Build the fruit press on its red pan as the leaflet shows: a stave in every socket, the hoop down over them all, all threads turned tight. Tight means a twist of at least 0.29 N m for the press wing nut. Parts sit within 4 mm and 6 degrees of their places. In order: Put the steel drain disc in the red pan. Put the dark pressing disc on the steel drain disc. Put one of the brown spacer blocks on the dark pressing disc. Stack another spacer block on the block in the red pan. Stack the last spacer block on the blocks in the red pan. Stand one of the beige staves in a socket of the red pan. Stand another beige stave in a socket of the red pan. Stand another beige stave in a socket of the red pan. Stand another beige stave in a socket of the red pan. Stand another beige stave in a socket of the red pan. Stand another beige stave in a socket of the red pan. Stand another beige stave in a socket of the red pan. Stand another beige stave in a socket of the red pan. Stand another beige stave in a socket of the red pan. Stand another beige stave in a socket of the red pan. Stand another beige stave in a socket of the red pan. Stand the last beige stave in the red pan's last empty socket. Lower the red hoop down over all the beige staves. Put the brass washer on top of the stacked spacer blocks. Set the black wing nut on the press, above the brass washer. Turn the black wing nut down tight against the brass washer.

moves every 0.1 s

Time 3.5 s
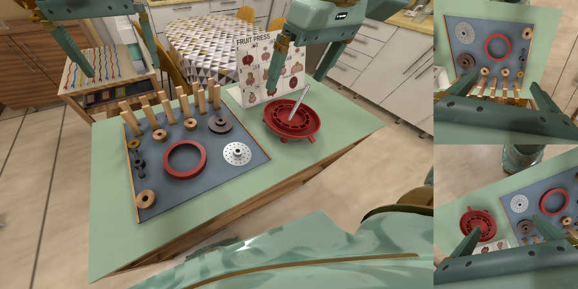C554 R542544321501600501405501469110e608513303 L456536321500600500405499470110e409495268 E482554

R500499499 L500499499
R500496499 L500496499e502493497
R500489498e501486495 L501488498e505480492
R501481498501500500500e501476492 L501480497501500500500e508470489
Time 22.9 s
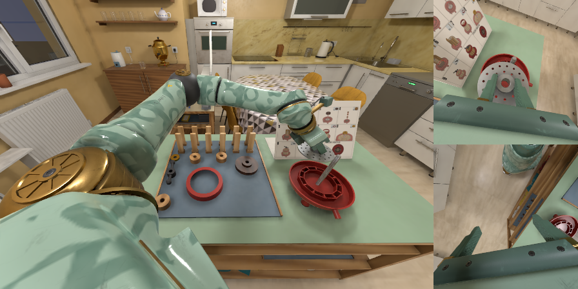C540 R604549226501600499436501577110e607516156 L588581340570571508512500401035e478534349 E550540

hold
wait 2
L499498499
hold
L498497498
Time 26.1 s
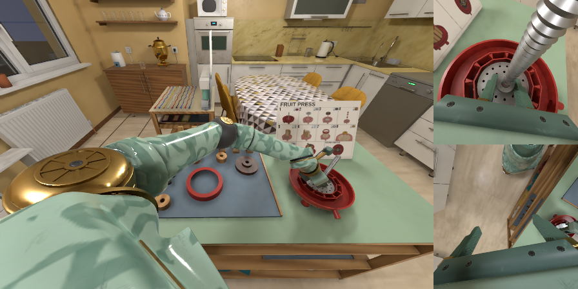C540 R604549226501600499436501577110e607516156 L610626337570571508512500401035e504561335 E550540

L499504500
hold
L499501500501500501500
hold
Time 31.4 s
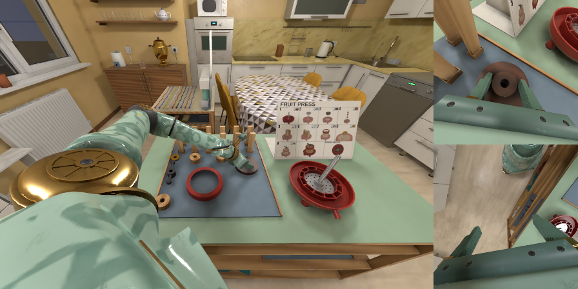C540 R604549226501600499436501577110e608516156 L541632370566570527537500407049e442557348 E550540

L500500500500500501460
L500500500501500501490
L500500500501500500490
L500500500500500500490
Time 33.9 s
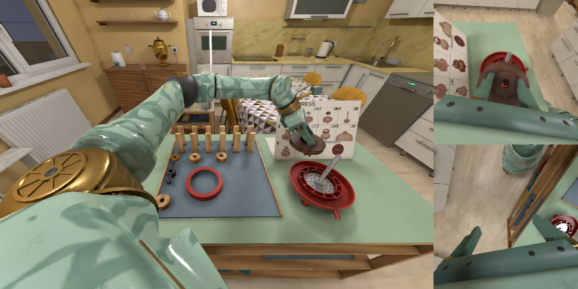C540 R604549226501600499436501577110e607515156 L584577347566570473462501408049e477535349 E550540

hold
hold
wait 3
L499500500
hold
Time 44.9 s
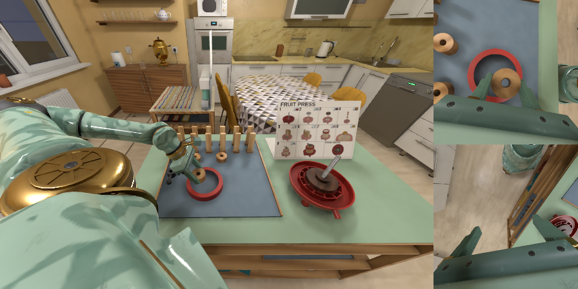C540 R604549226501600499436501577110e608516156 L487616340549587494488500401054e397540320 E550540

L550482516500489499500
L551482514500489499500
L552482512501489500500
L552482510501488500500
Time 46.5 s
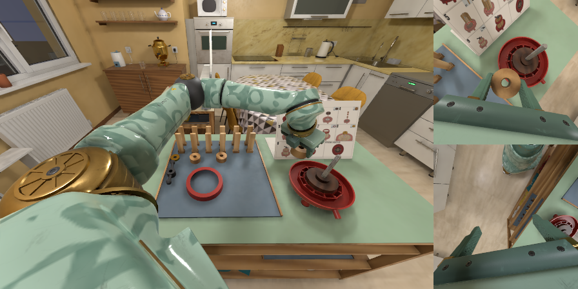C540 R604549226501600499436501577110e607515156 L578585341543587526551500414054e485536347 E550540

L539486486500492500500
L529489489500494500500
L517494494
L507497498501499499500
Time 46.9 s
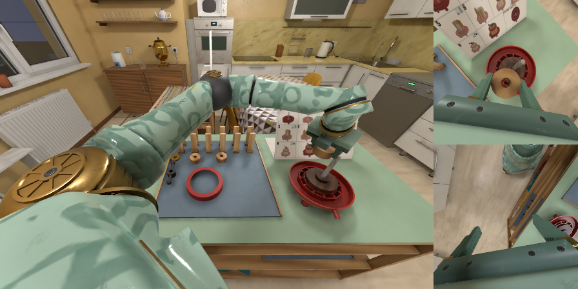C540 R604549226501600499436501577110e607516157 L591581337540587530559500420054e499532340 E550540

hold
L499499500500500500500
hold
L501500500
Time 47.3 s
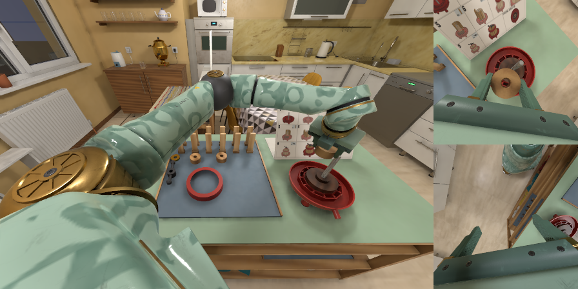C540 R604549226501600499436501577110e608516156 L592581336540587530560500420054e500532340 E550540

L506500501
L513501501
L524503502
L533504503500500500500
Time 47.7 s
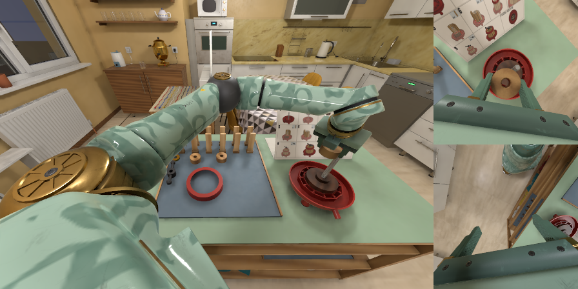C540 R604549226501600499436501577110e608516156 L598582337540587530560500420054e505533336 E550540

L531505503
L523505503
L513507502
L505509500
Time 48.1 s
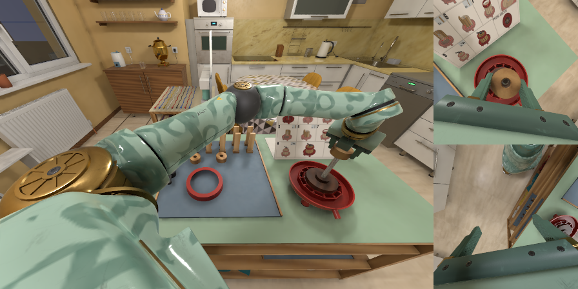C540 R604549226501600499436501577110e607516156 L609585338539587530560500420054e515536329 E550540

L501512500500500500500
L500515500
L499523500
L499531500
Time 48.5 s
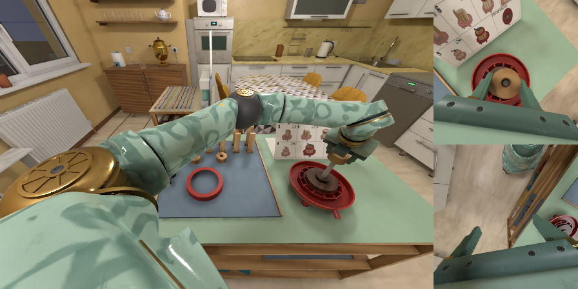C540 R604549226501600499436501577110e608516156 L609592338539587530560500420054e515540329 E550540

L499536500
L499536500
L499533499
L499529500
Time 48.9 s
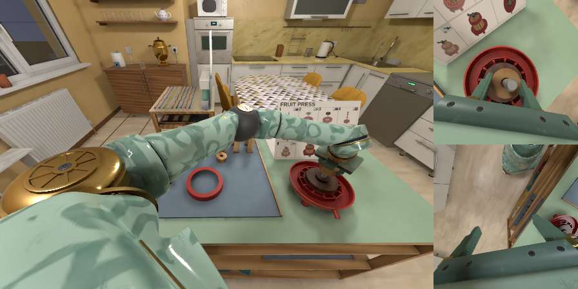C540 R604549226501600499436501577110e607516156 L609608338539587529560500420054e516549327 E550540

L500521500
L499513500
L499505499
hold
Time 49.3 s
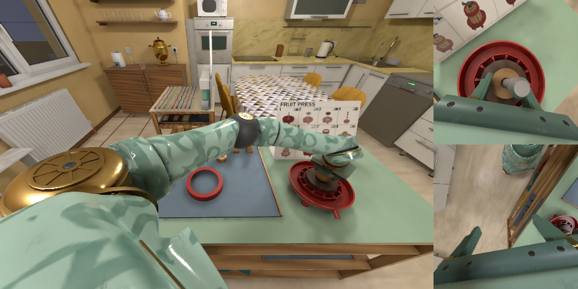C540 R604549226501600499436501577110e608516156 L609614338540587530560500420054e516553327 E550540

hold
hold
L499500500500500500525
hold
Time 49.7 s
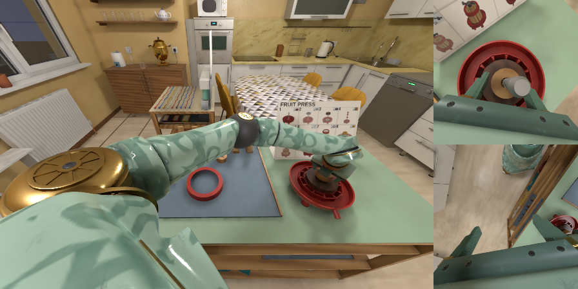C540 R604549226501600499436501577110e608516156 L609615338540587530560500420080e516553327 E550540

hold
L500499500
hold
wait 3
L500493500
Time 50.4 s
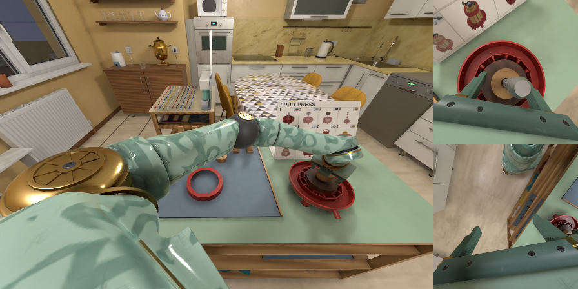C540 R604549226501600499436501577110e608516156 L609614338539587530560500420079e516553326 E550540

L499484500
L495472501
L491462502499499501500
L487454503498499501500
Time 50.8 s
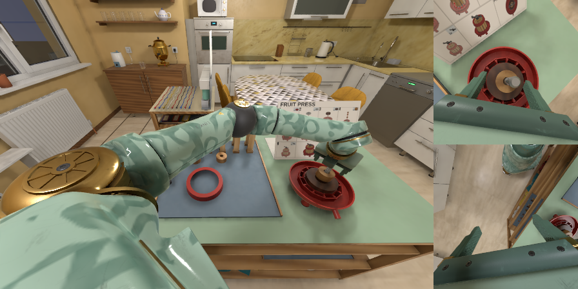C540 R604549226501600499436501577110e608516156 L606601339539587529560500420079e514546330 E550540

L483452504498498501500
L473461508497497502500
L463474511495496502500
L455494514494496503500
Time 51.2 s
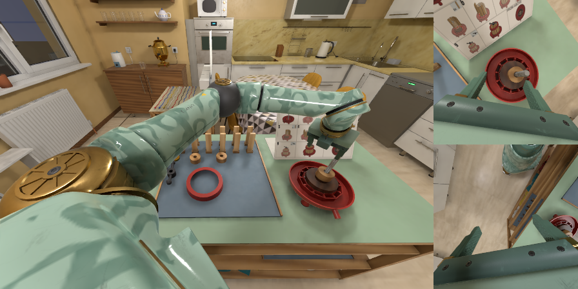C540 R604549226501600500436501577110e608516156 L594587343536589527564497423079e504536338 E550540

L451510515495495503500
L449517515495495504500
L449517515494495504500
L449518515494495504500
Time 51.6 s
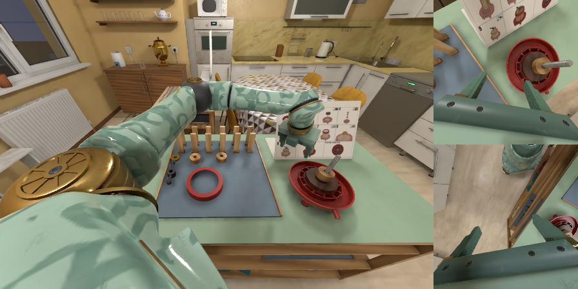C540 R604549226501600500436501577110e608516156 L572593350530593522570495428079e486538347 E550540

L449518515495494504500
L449518515495494504500
L449518515495495504500
L449518515495495504500
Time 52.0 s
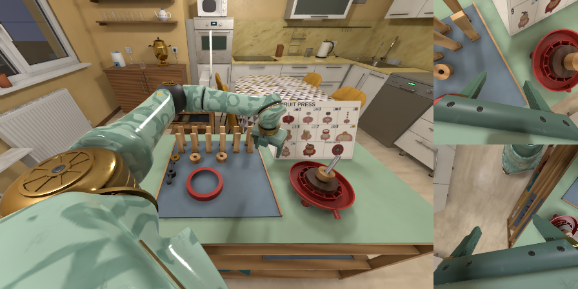C540 R604549226501600500436501577110e608516156 L550601357523596518575494435079e467541351 E550540

L449517515495494504500
L449517515495494504500
L449517515495495504500
L450517515495495504500
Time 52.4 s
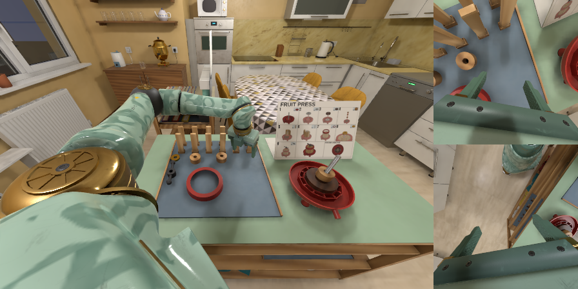C540 R604549226501600500436501577110e608516156 L528609364517598512581494441079e449544351 E550540

L450517515496494504500
L450517514496494504500
L450516514496495504500
L450516515496495504500
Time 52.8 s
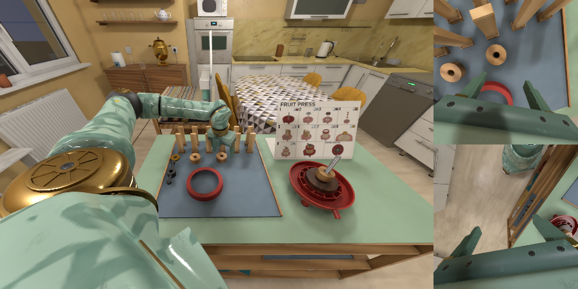C540 R604549226501600500436501577110e608516156 L506616371510599507586495449079e434545347 E550540

L450516515496494504500
L450516515497494505500
L450516515497495505500
L454515513497495504500
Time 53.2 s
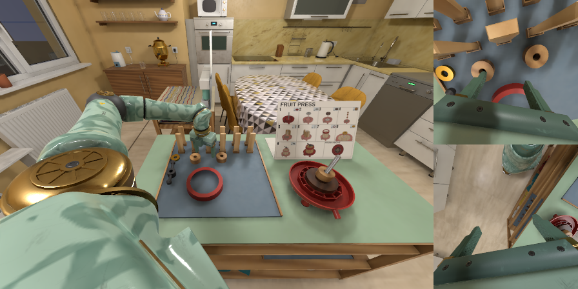C540 R604549226501600500436501577110e608516156 L485624378503600503590498456079e424545342 E550540

L460514512497495503500
L471510508498497503500
L482506504499498502500
L492502502
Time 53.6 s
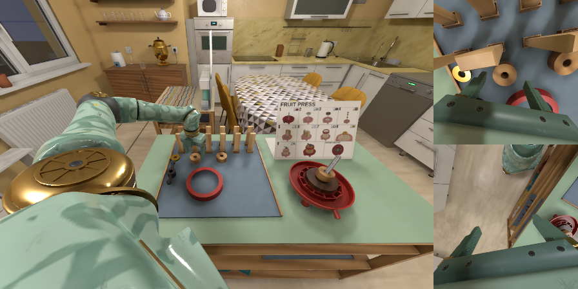C540 R604549226501600499436501577110e608516156 L474628381500600500592500461079e420545340 E550540

L498500501
hold
hold
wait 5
L500504500
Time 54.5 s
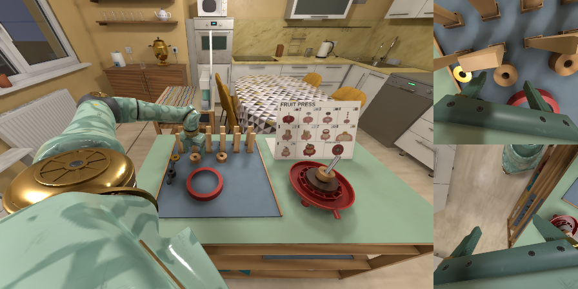C540 R604549226501600499436501577110e608516156 L474628381500600500592500461079e420545340 E550540

L500509500
L500515500
L500519500
L500516500
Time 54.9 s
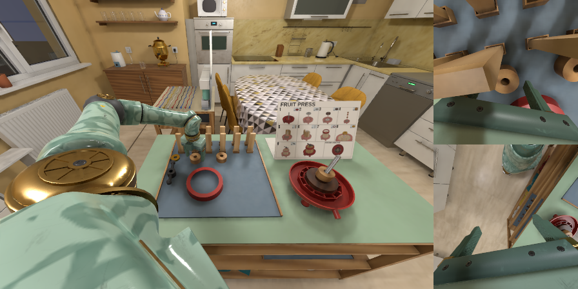C540 R604549226501600499436501577110e608516156 L474635381500600500592500461079e422547341 E550540

L499511500
hold
hold
hold
L500500500500500500460
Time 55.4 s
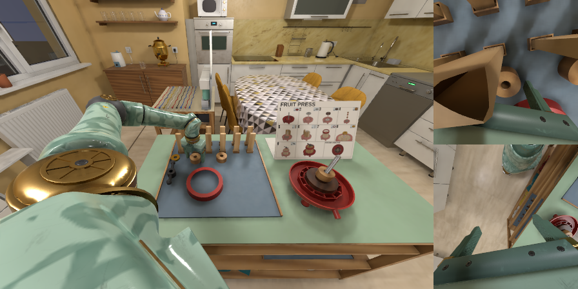C540 R604549226501600499436501577110e608516156 L474637381500600500592500461079e423547342 E550540

L500500500500500500460
L500500499500500500460
L500499499500500500490
L500499500500500500490
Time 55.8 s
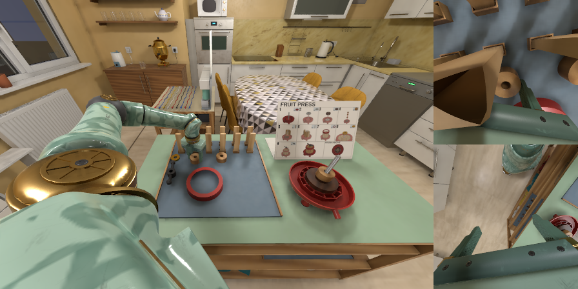C540 R604549226501600499436501577110e608516156 L474637381500600500592500461055e423548342 E550540

L500499500500500500490
hold
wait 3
L499496500
L499490500
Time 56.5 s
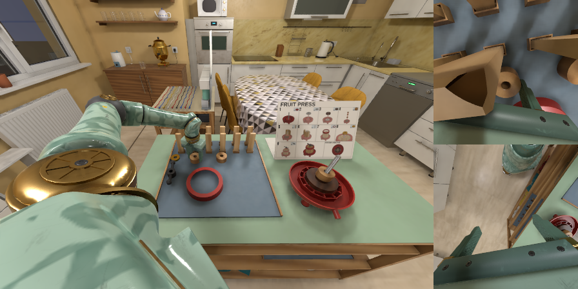C540 R604549226501600499436501577110e608516156 L474636381500600500592500461055e423547342 E550540

L500481499
L501474499
L500470500
L500471500
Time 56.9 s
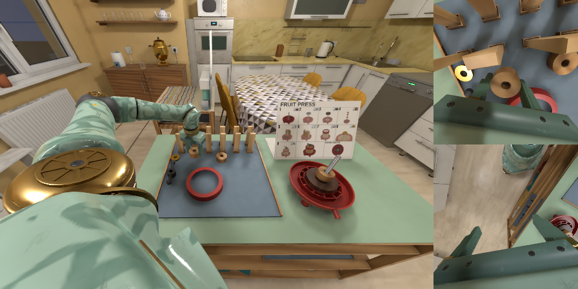C540 R604549226501600499436501577110e608516156 L474624381500600500592500461055e420545340 E550540

L500479500
L500488499
L499494500
hold
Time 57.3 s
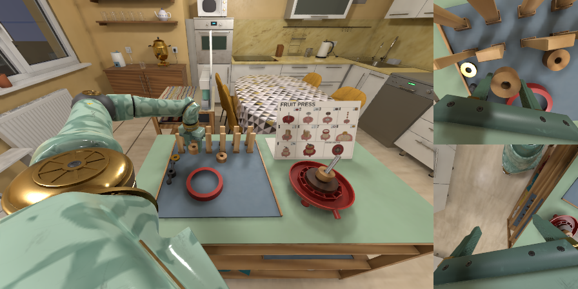C540 R604549226501600499436501577110e608516156 L474620381500600500592500461055e418544339 E550540

hold
hold
B501499500
B504496500
B509492500
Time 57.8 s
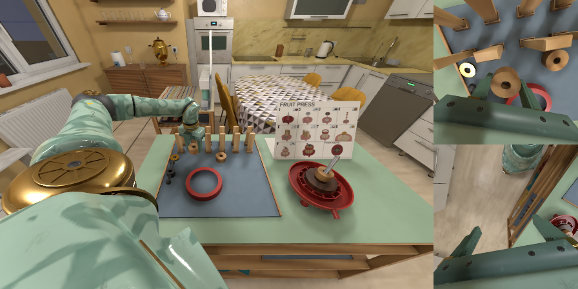C540 R604549226501600499436501577110e608516156 L474620381500600500592500461055e418544339 E550540

B513489500
B517485501
B521482501
L501499499 B524479501
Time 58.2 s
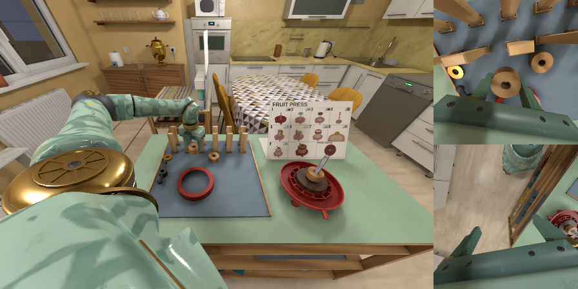C540 R604549226501600499436501577110e606516156 L474620381500600500592500461055e417544339 E550540

B525477501
B527476501
B528475501
B527475501
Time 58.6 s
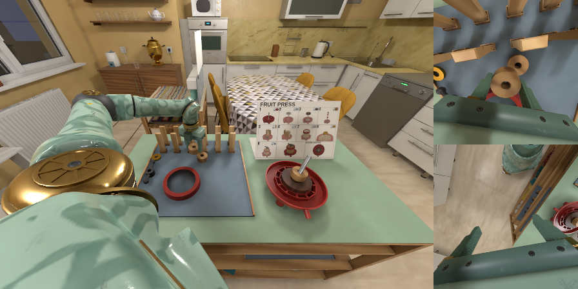C540 R604549226501600499436501577110e606516156 L474620381500600500592500461055e416544339 E550540

B526476501
B524478501
B522481501
B519484500
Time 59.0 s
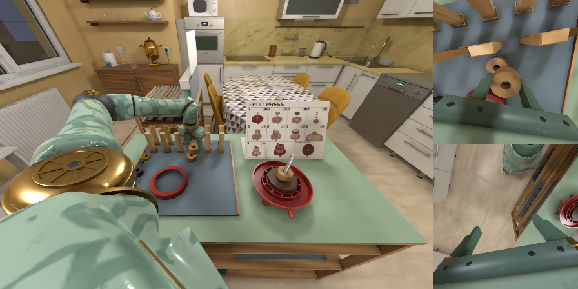C540 R604549226501600499436501577110e606516156 L474620381500600500592500461055e417544339 E550540

B515487500
B511490501
B506494500
hold
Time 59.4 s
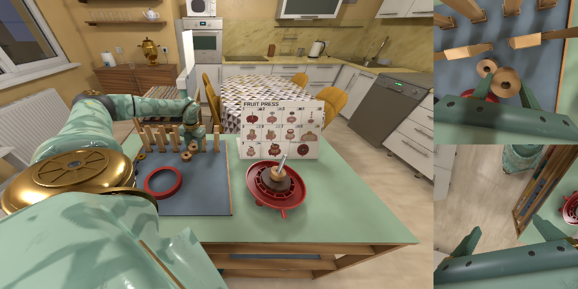C540 R604549226501600499436501577110e607516157 L474620381500600500592500461055e418544339 E550540

hold
hold
hold
L506497500500501500500
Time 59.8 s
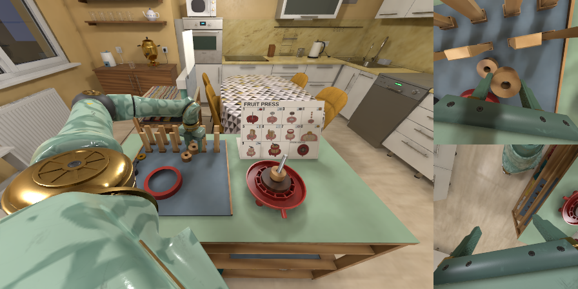C540 R604549226501600499436501577110e608516156 L474620381500600500592500460055e418544339 E550540

L513495499500502500500
L523490494500504500500
L533485488500506500500
L539481483500508500500
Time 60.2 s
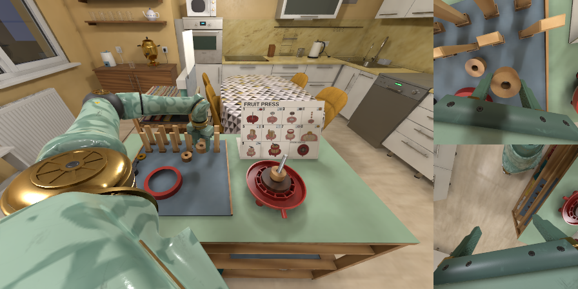C540 R604549226501600499436501577110e608516156 L486615378500600500589500454055e423544342 E550540

L541480479500508500500
L542478477500508500500
L542478477499509500500
L542478477499509500500
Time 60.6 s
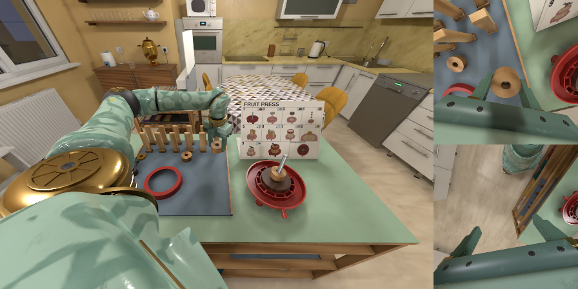C540 R604549226501600499436501577110e608516156 L504605368500600500582500443055e433544346 E550540

L542479477500508500500
L542478477500508500500e534492509
L542478477500509499500
L542478477500509499500
